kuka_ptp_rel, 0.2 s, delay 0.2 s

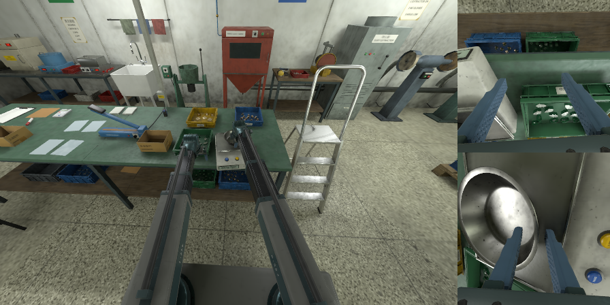R joints -12 146 173 -2 -63 -86, 861 0 118, 45 7 -89, -88 -13 -46, 32. L joints 5 63 106 0 -68 0, 708 222 109, 37 3 -93, -8 100 0, 80. Torso joints 621. Camera 45 5 797, 73 4 -68, 5 -100 0

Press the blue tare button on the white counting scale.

R: PTP_REL {A1 0.01, A2 -2.9, A3 -3.0, A4 -0.04, A5 1.45, A6 0.04}
R: GRIP(38.2)
